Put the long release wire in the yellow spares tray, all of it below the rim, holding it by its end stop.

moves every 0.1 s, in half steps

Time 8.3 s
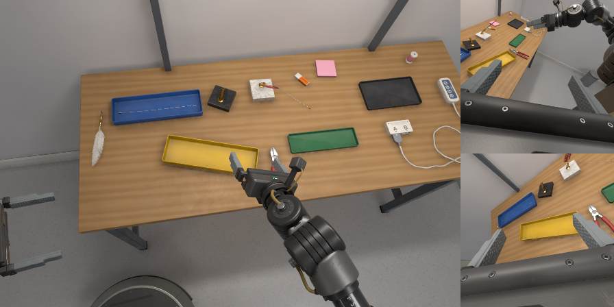C566 R526684328477556580593536502110e575650220 L427658282591529530535488407110e302633276

hold
B501500496
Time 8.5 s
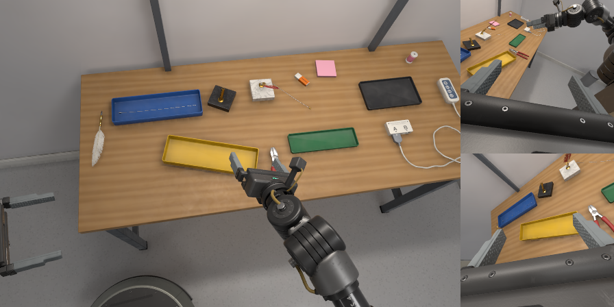C566 R526684328477556580593536502110e575650220 L427658282591529530535488407110e302633276

B503500485
B506500470
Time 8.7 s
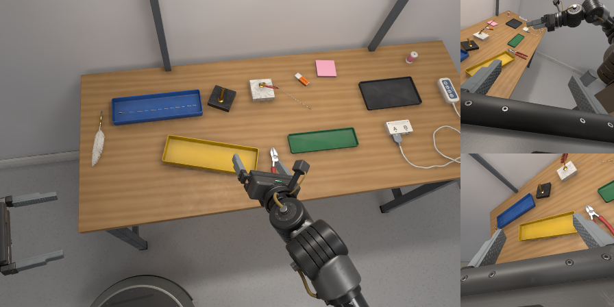C566 R528684326479556580593535500110e575650218 L428658282591529529533488406110e304633279

R503500500 B509500456
B511499445
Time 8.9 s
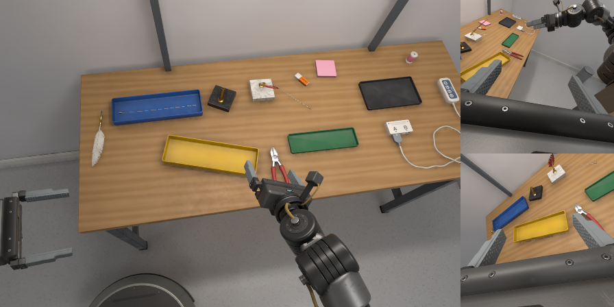C566 R538684319485556582593535493110e576650210 L435658284593529521525488404110e308633288

R504500498 L504500501 B513499435
B514499429
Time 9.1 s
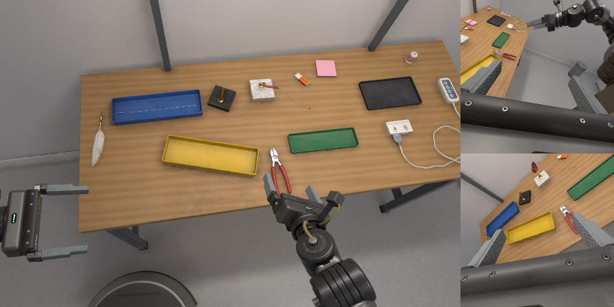C566 R549684310493556583592536483110e576650198 L443658285595529511515488402110e317633301

R501500498 B515499426
B515499425
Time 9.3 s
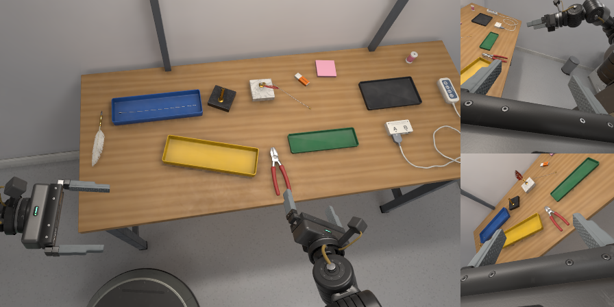C566 R560684298503556583590536473110e574650184 L452658285596529501504488401110e328633315

B515499428
B513499436
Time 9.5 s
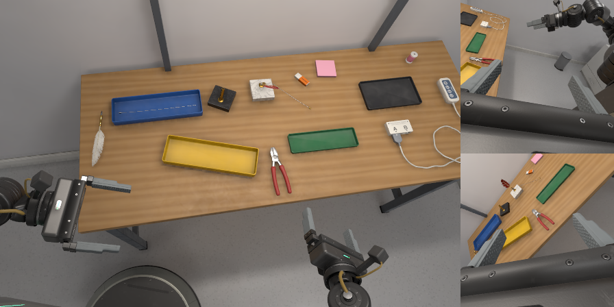C566 R570684286511556582586536464110e571650170 L461658285595529491494488401110e341633327

B511499446
B508499457
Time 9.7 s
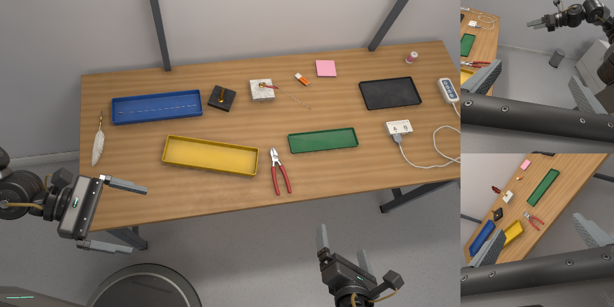C566 R576684276518556581583536457110e568650160 L467658284594529483486488402110e352633336

R497498500 B506500471
L496500499 B503500486
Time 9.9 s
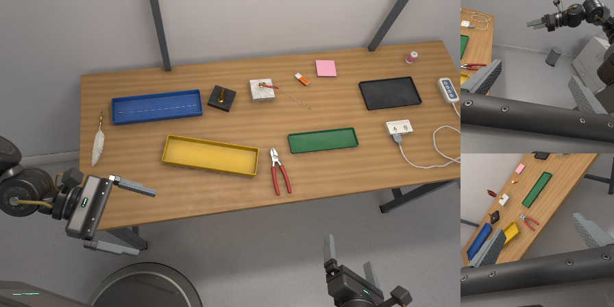C566 R578684272521556580582536454110e565650155 L470658283593529480483488402110e359633341

R497500505 L496500502
hold
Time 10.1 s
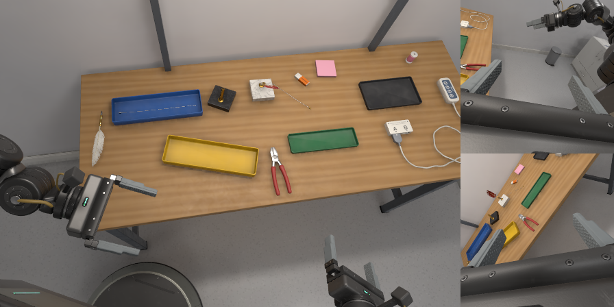C566 R578684272521556580581536454110e565650154 L470658283593529480483488402110e359633341

hold
hold
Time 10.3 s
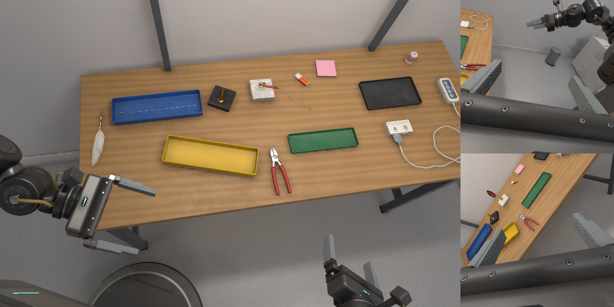C566 R578684272521556580582536454110e566650154 L469658283594529480483488402110e359634341

hold
hold
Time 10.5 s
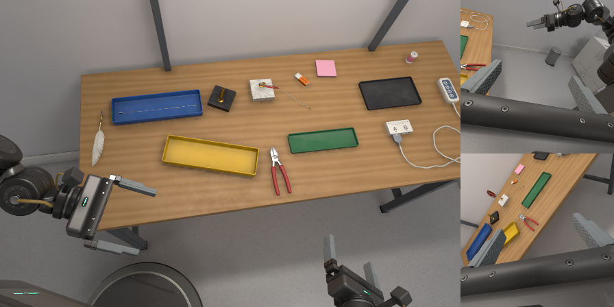C566 R578684272521556580581536454110e566650154 L470658283593529480483488402110e359634341

hold
L491508516501498506460
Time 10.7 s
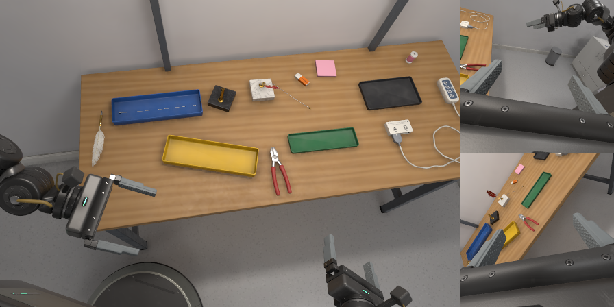C566 R578684272521556580582536454110e566650155 L469658283593530480483488402110e359634341

L483520534502496511460
L471534558503496520460
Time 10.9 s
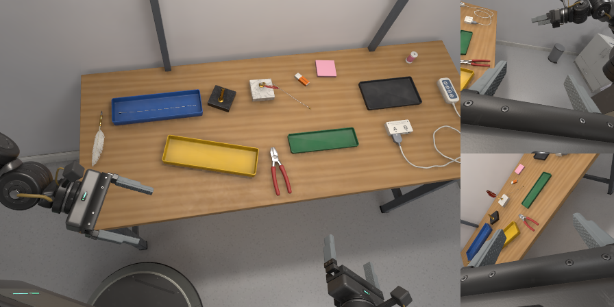C566 R578684272521556580582536454110e566650155 L467661288592534482485488402087e356633341

L461548573503494527460
L453556587504492530460
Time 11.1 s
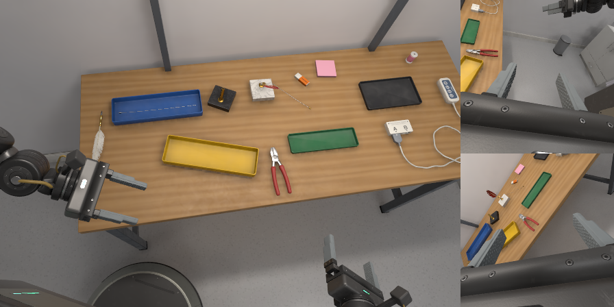C566 R578684272521556580582536454110e566650155 L464664294590541483487488402066e350634340

L450560595504490532460
L450558595505490535469e455492488
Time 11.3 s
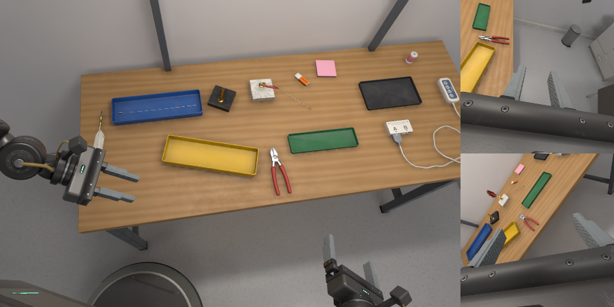C566 R578684272521556580582536454110e566650155 L458672306584553488493488401030e344635339

L450558595505492535500e465486487
L450558595506492533500
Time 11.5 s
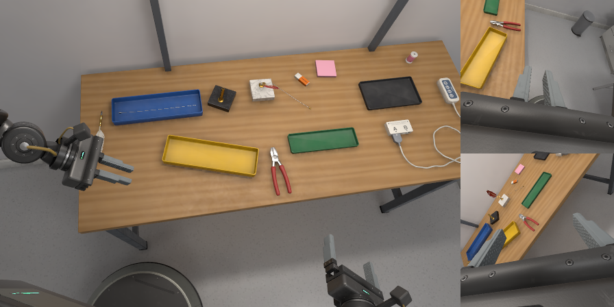C566 R578684272521556580582536454110e566650155 L453678315577563491497489401020e340634338

L449558596506490533500
L447558595505490535500
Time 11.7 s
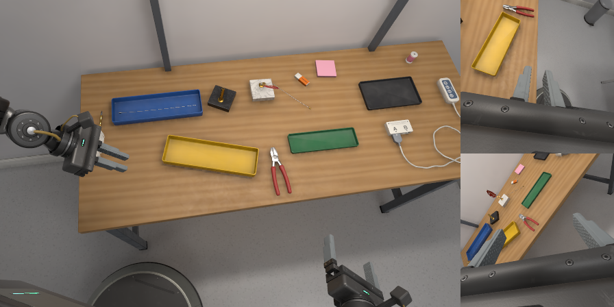C566 R578684272521556580582536454110e566650154 L448684325569572494501491400020e338633337

L447558595506490533500
L447556595506490533500
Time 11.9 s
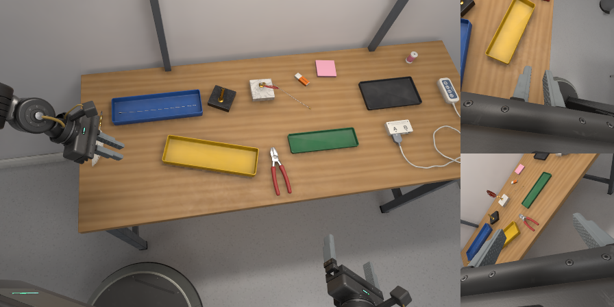C566 R578684272521556580582536454110e566650154 L442690335561580498506493400020e338633337

L447556595506492533500
L449556593505492531500e522490503
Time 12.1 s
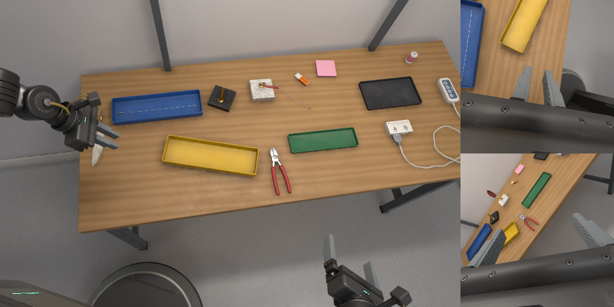C566 R578684272521556580582536454110e566650154 L437696345551586500509495401020e339632337

L449556593505492528500
L450554595505494523500
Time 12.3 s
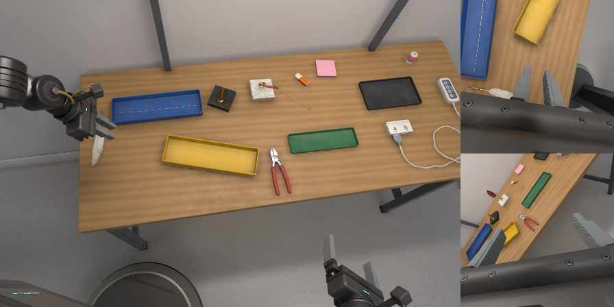C566 R578684272521556580582536454110e566650154 L431701354543590502512497401020e341632338

L451554593504496518500
L453554594504496512500
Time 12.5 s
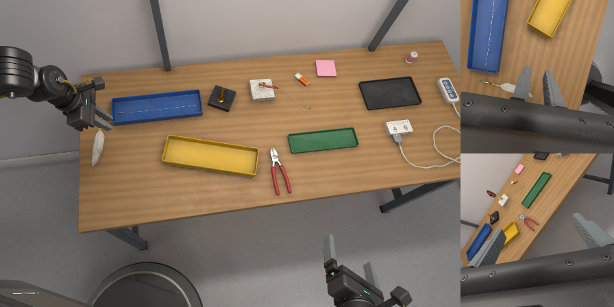C566 R578684272521556580582536454110e566650154 L428705361539592504513498401020e343633339

L453552594
L453552594502498504500
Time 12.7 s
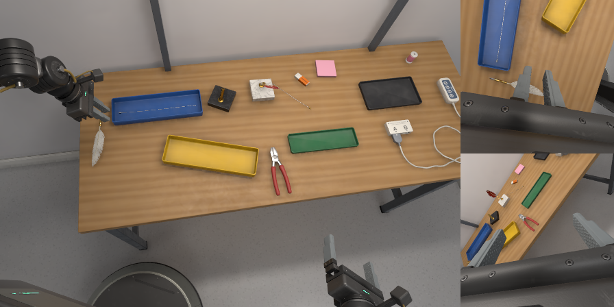C566 R578684272521556580582536454110e566650154 L421712373536593504514499401020e343636339

L454554592
L457556592
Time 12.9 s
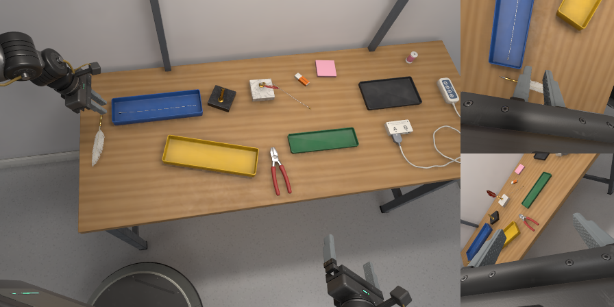C566 R578684272521556580582536454110e566650154 L417718383535594504514499401020e345639340

L461560590
L467564582
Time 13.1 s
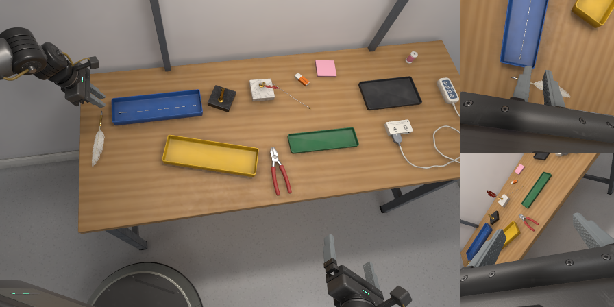C566 R578684272521556580582536454110e566650154 L412724392535594504514499401020e347643342

L472570571
L488576548
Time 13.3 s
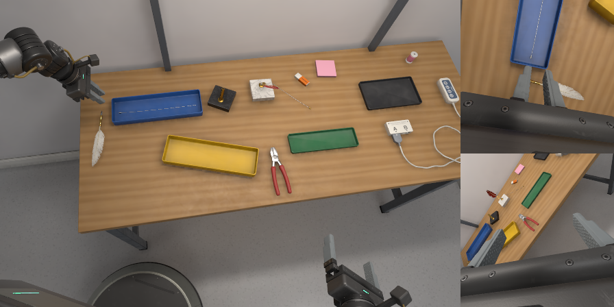C566 R578684272521556580582536454110e566650154 L410731398535594504514499401020e351648343

L502580528
L508570513
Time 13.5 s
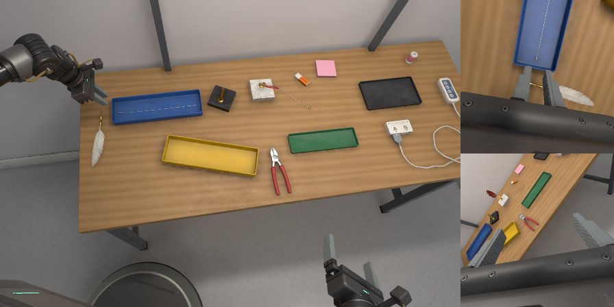C566 R578684272521556580582536454110e566650155 L410739401535594504514499401020e355653344

L509550504
L507528500
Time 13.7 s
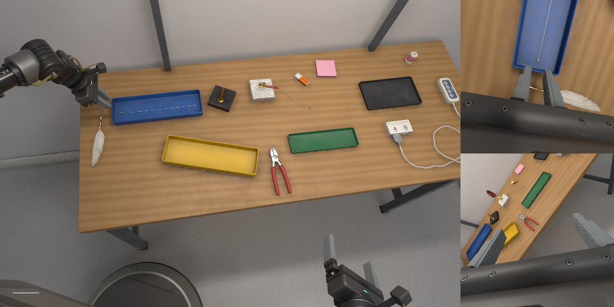C566 R578684272521556580582536454110e566650155 L411744401535594505514500401020e357657345

hold
L502500501
hold
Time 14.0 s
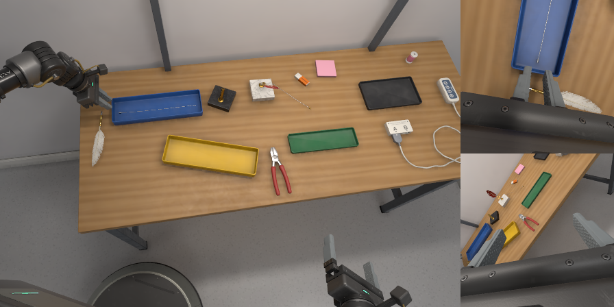C566 R578684272521556580582536454110e566650155 L411744401535593505514500401020e358658345

hold
L504512501500502500500
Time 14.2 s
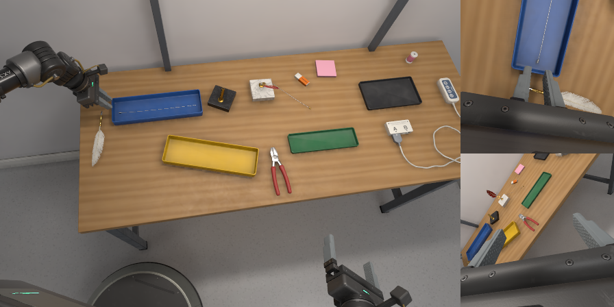C566 R578684272521556580582536454110e566650155 L411744401535593505514500401020e358658345

L510524500500504500500
L516536499500506500500
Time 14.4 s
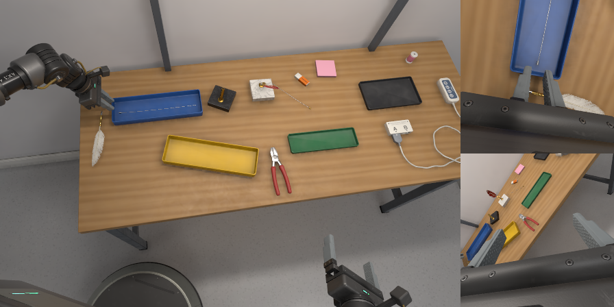C566 R578684272521556580582536454110e566650154 L413747401535593504513500401020e359660345

L517542500
L516544502500502500500
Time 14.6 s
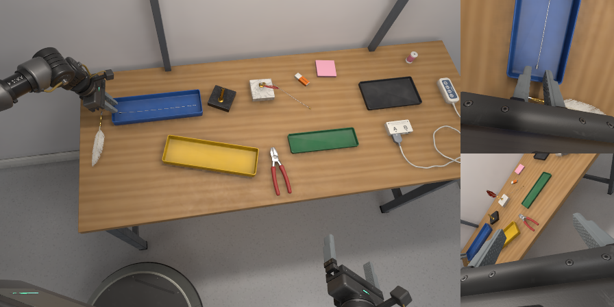C566 R578684272521556580582536454110e566650154 L414752401535593504511500401020e362663345

L514542500
L512532501
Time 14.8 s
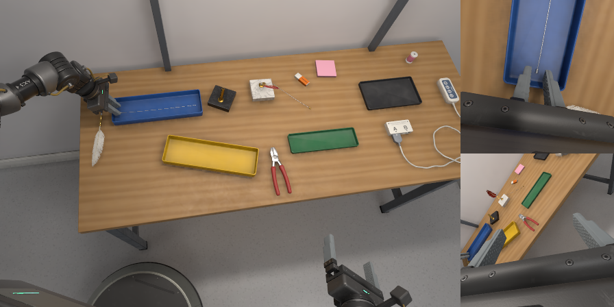C566 R578684272521556580582536454110e566650154 L416756401535594503511500401020e365666345

L509522501
L506516502
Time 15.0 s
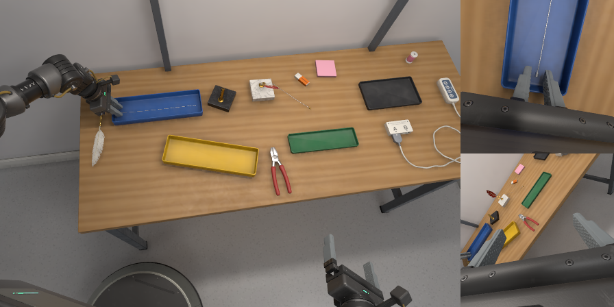C566 R578684272521556580582536454110e566650155 L417758401535593504511500401020e367668344

L504514501
hold
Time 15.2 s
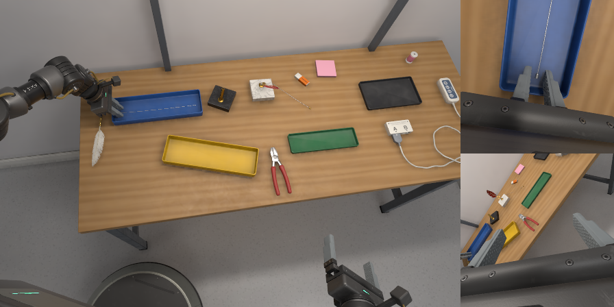C566 R578684272521556580582536454110e566650155 L417759401535593504511500401020e368669344

hold
L500502500500500500480
hold
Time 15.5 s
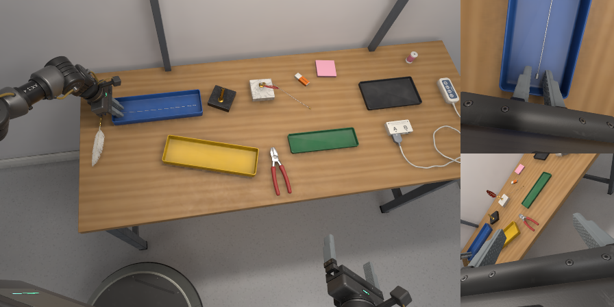C566 R578684272521556580582536454110e566650155 L417759401535593504511500401020e368669344

hold
hold
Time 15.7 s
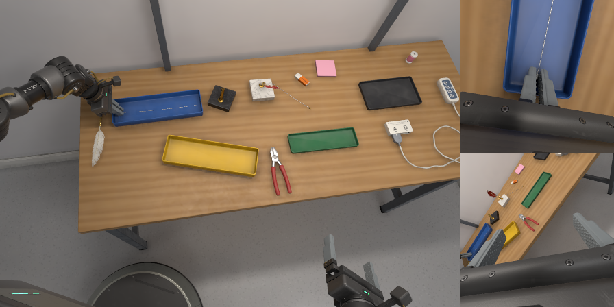C566 R578684272521556580582536454110e566650155 L417759401535594504511500401005e368669344

hold
hold
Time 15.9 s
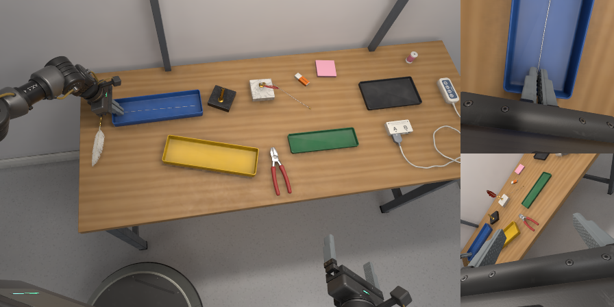C566 R578684272521556580582536454110e566650155 L417759401535594504511500401005e368669344

hold
hold
L500486500
